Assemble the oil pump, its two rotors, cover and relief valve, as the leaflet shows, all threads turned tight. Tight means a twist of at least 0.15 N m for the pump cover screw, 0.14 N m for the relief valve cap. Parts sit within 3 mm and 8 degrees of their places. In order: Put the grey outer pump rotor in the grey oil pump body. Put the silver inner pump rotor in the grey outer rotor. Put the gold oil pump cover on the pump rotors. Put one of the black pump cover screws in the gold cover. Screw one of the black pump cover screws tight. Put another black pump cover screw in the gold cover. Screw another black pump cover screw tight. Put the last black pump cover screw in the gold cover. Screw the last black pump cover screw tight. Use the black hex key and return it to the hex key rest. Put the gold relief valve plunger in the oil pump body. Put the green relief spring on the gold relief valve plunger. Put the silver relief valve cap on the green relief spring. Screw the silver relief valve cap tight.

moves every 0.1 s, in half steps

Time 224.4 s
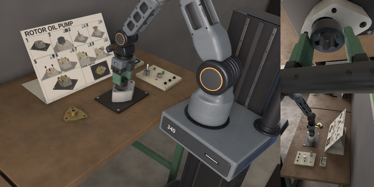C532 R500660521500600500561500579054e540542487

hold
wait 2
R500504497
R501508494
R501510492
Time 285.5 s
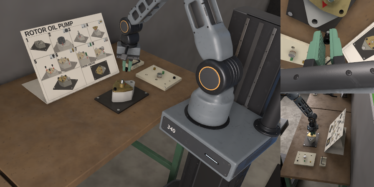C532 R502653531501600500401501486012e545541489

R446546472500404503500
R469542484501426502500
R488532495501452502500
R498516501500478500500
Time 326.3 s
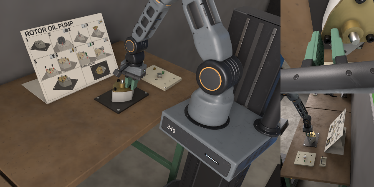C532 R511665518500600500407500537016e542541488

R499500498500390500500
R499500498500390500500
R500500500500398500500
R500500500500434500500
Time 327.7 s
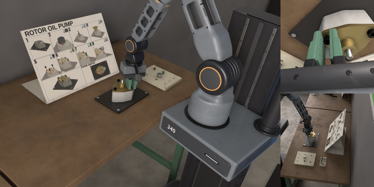C532 R511665517500600500406500465012e542542488

R500500500500586500500
R500500500500606500500
R501500502500610500500
R501500502500610500500
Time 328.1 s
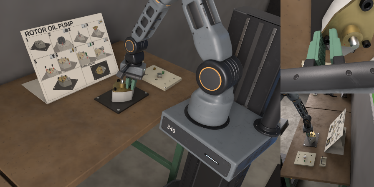C532 R511665517500600500408500540012e542542488

R501500502500610500500
R503500500500610500500
R503500500500610500500
R503500500498610501500
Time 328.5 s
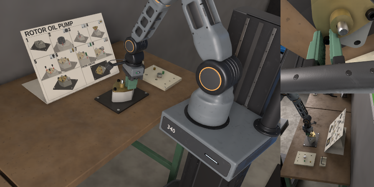C532 R511665517500600500466500594012e542542488

R503500500498610501500
R502500499500612500500
R502500499499610498500
R502500499497610500500
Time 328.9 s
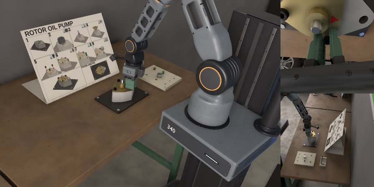C532 R511665518500600500545500590012e542542488

R502500499498612501500
R502500499500610500500
R502500499497610500500
R502500499498612501500
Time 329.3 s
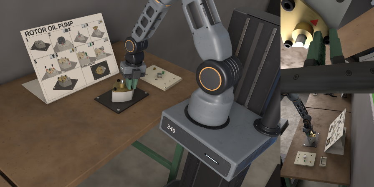C532 R511665518500600500596500529012e542542488

R502500499500610500500
R502500499500610500500
R500500497498610501500
R500500497498610501500
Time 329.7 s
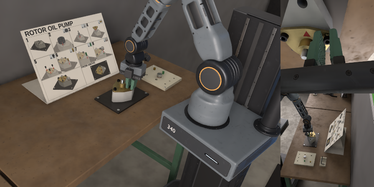C532 R511665518500600501592500460012e542542488

R500500497498612501500
R500500497498612501500
R500500497498610501500
R499500498498610501500
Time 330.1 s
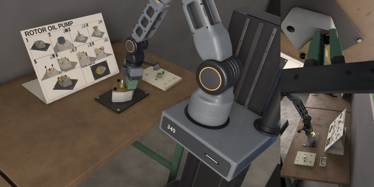C532 R511665518500600500533500406012e542542488

R499500498500610500500
R499500498500610500500
R499500498498604501500
R500500500498566501500
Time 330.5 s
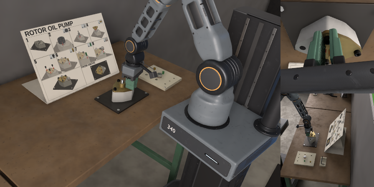C532 R511665517500600500456500410012e542542488

hold
R500500500500504500500
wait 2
R500500500500500500510
R500500500500500500504
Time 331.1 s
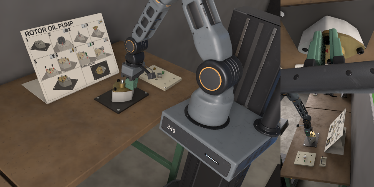C532 R511665517500600500447500415012e542542488

hold
hold
R500500500500492500500
R500500500500454500500
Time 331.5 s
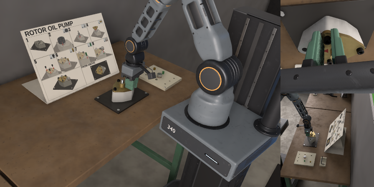C532 R511665517500600500448500414016e542542488

R503500500500414500500
R503500500502394499500
R503498500502390499500
R500500500500390500500
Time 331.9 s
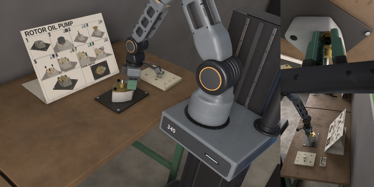C532 R511665517500600500516500401016e543541488

R498500501500390500500
R498500501500390500500
R497500500500388500500
R499500498500390500500
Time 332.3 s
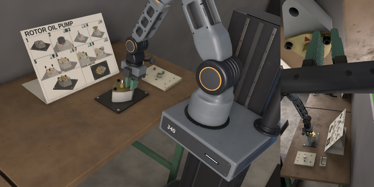C532 R511665518500600500583500444016e542542488

R499500498500390500500
R500500497502390499500
R500500497502390499500
R500500497500390500500
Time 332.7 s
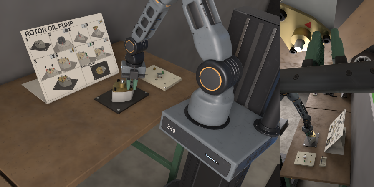C532 R511665517500600500598500522016e542542488

R502500499500390500500
R503500500500390500500
R503500500500388500500
R501500502500390500500
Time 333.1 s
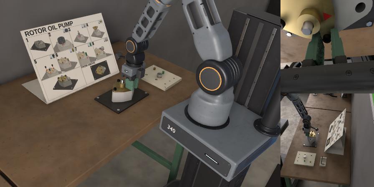C532 R511665517500600500551500586016e543541488

R503500503502390499500
R500500503502390499500
R498500501500390500500
R498500501500390500500
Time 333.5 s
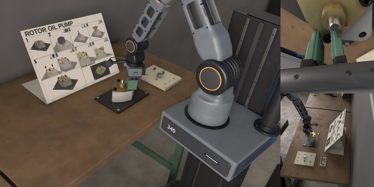C532 R511665517500600500473500596016e542542488

R498498501500390500500
R497498500500390500500
R497500500501388502500
R499500498501390502500
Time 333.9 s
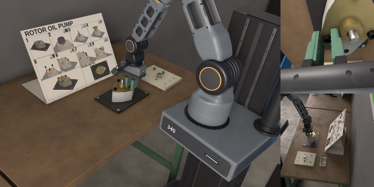C532 R511665518500600500411500546016e542542488

R499500498502390499500
R499500498502388499500
R500500500500396500500
R500500500500436500500
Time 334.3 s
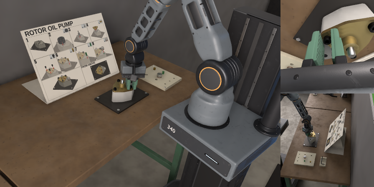C532 R511665517500600500405500469016e542542488

R500500500500476500500
hold
R500500500500500500485
hold
hold
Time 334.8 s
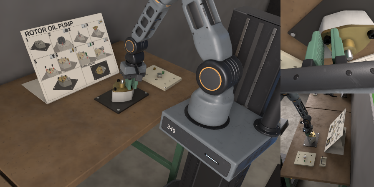C532 R511665517500600500409500459016e542542488

hold
hold
hold
R500500500500508500500
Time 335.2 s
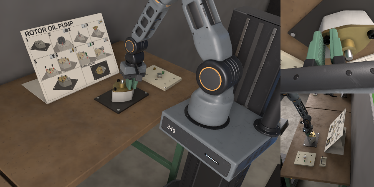C532 R511665517500600500409500459012e542542488

R500500500500546500500
R500500500500586500500
R500500500500606500500
R500500500498610501500
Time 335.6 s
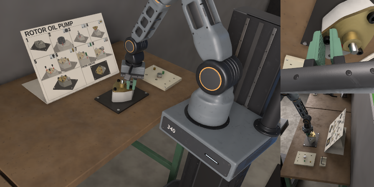C532 R511665517500600500400500500012e542542488

R500500500498610501500
R500500500500610500500
R502500499500610500500
R502500499500610500500
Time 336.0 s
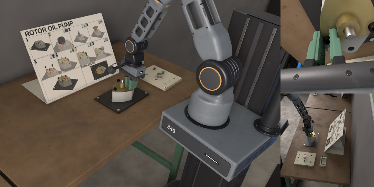C532 R511665517500600500431500573012e542542488

R502500499498610501500
R502500499498610501500
R502500499499610498500
R502500499499610498500
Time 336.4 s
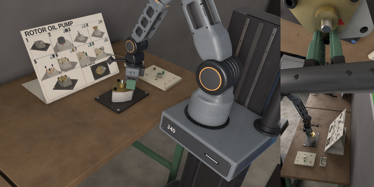C532 R511665518500600500515500599012e542542488

R502500499498612501500
R502500499498612501500
R502500499498610501500
R502500499498610501500
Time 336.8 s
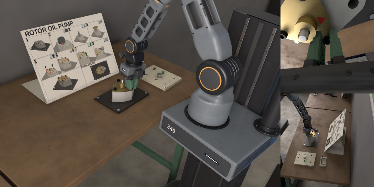C532 R511665518500600500582500557012e542542488

R502500499498610501500
R502500499497610500500
R502500499497612500500
R502500499500612500500
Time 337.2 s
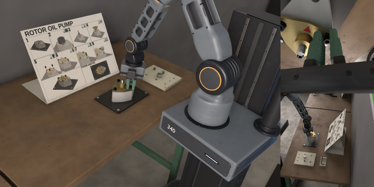C532 R511665518500600500598500479012e542542488

R502500499500612500500
R502500499498610501500
R500500497498610501500
R500500497500610500500
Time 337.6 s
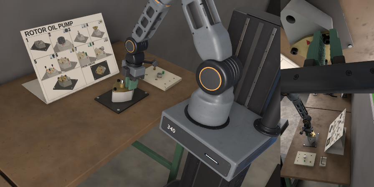C532 R511665518500600500552500414012e542542488

R500500500500610500500
R500500500498610501500
R500500500498610501500
R500500500499604498500
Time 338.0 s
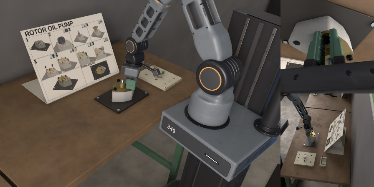C532 R511665517499600500473500404012e542542488

R500500500499564498500
R500500500500524500500
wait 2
R500500500500500500510
R500500500500500500504
